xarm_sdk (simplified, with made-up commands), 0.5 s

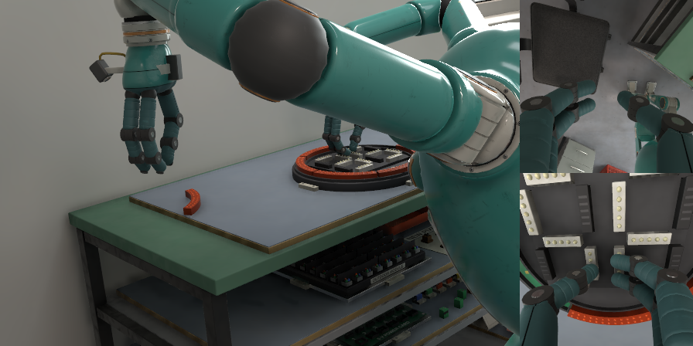R 381 -367 64, -3 -9 -100, 51 85 -9, 13, tips 0 -17 145, 12 13 144, -12 13 144. L 449 346 239, 1 5 -100, 0 -100 -5, 24, tips 0 21 145, 12 -20 146, -12 -20 146. Base. Camera -9 1137 463, 36 -89 -27, -93 -35 -9
right.set_servo_cartesian([381.0, -366.7, 63.9, -175.0, 1.2, 149.2])
right.set_gripper_position(87)
right.move_thumb(0.0, -17.4, 144.7)
right.move_index(11.5, 12.5, 143.9)
right.move_middle(-11.5, 12.7, 144.1)
left.set_servo_cartesian([448.8, 346.4, 239.2, -177.2, -0.4, 0.1])
left.set_gripper_position(160)
left.move_thumb(0.0, 21.1, 145.1)
left.move_index(11.5, -19.7, 146.4)
left.move_middle(-11.5, -19.8, 146.4)
base.move(0.0, 0.0, 0.0)

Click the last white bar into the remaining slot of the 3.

right.set_servo_cartesian([379.2, -368.9, 58.9, -174.6, 0.6, 149.1])
right.set_gripper_position(233)
right.move_thumb(0.0, -24.0, 146.8)
right.move_index(11.5, 29.9, 149.6)
right.move_middle(-11.5, 29.1, 148.8)
left.set_servo_cartesian([450.1, 344.7, 239.2, -177.1, -0.4, 0.1])
left.set_gripper_position(158)
left.move_thumb(0.0, 21.0, 145.1)
left.move_index(11.5, -19.9, 146.4)
left.move_middle(-11.5, -19.9, 146.4)
